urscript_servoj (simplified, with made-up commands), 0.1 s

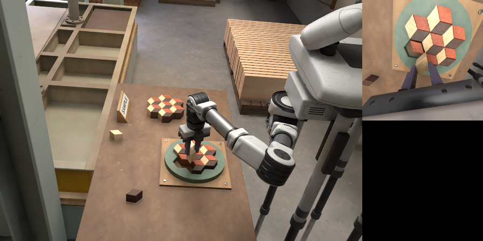R joints -76 102 78 134 73 90 5, 572 40 115, -1 0 -100, -90 -44 1, 30. Torso joints 616. Base. Camera 683 1073 1020, -4 -80 -59, -100 -1 9
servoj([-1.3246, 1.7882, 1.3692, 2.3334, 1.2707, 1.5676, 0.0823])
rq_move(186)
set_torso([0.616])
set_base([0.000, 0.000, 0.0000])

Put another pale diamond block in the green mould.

servoj([-1.3597, 1.7767, 1.4023, 2.3274, 1.3046, 1.5538, 0.0574])
rq_move(255)
